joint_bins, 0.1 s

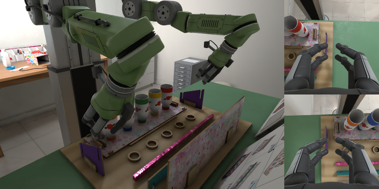R joints 6 19 58 7 113 152 20, 484 -253 987, -49 1 -87, 1 100 0, 20, tips 19 -18 147, 18 17 147, -18 18 147, -18 -18 146. L joints 9 20 52 16 102 162 7, 484 279 988, -50 0 -87, 1 100 0, 19, tips 18 18 146, 18 -17 146, -18 -18 146, -18 17 146. Torso joints 842. Base. Camera 841 -478 1257, -64 66 -40, 72 70 -1

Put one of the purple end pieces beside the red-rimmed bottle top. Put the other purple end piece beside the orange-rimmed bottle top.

130 131 116 134 131 121 129 36 128 130 128 128 127 128 128 127 128 128 129 128 125 129 116 138 133 124 135 38 128 128 128 128 129 128 128 128 128 128 128 128 128 128 128 128
